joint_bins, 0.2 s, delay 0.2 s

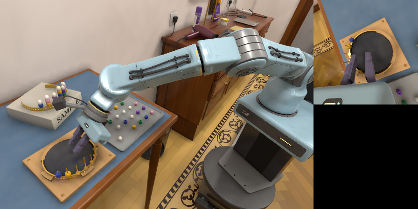R joints -2 70 -39 55 -87 -45 -53, 856 -140 860, 67 7 -74, 11 -99 0, 20. Torso joints 477. Camera 905 257 1289, -49 -62 -61, -83 55 10

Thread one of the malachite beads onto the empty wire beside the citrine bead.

131 119 126 157 146 122 95 72 127
